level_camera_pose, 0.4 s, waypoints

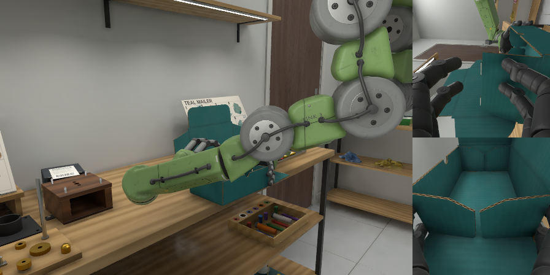R 149 348 1018, -66 24 -71, -74 0 68, 126, tips 19 -81 142, 18 78 143, -18 76 144, -18 -82 141. L 14 228 829, 65 -5 76, 4 100 4, 49, tips 19 33 147, 18 -33 147, -18 -33 147, -18 33 147. Base. Camera 377, 0 20 98, 100 1 0
R537587504434524429426500568126t500500500i500500500m500500500r500500500 L504557457565495576504600504049t500500500i500500500m500500500r500500500 B500500500

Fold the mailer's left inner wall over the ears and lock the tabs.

R537587504435524428426500567126t500504502i500497501m500490504r500508504 L503567457568490572507599507050
